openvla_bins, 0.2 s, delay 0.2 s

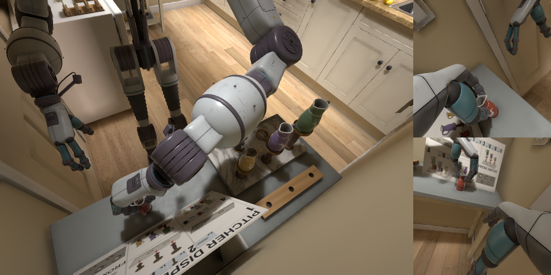R -415 35 690, 16 56 81, 20 79 -59, 119, tips 21 -14 152, 30 130 154, 6 130 155. L -182 175 551, -6 57 82, 94 -24 24, 20, tips 21 -39 152, 30 -81 154, 6 -78 154. Base. Camera 640, 7 -57 -82

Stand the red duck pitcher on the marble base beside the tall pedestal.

128 128 128 128 128 128 255 128 128 128 128 128 128 128 128 128 141 109 122 129 120 117 9 128 127 128 128 129 128 128 129 127 128 128 128
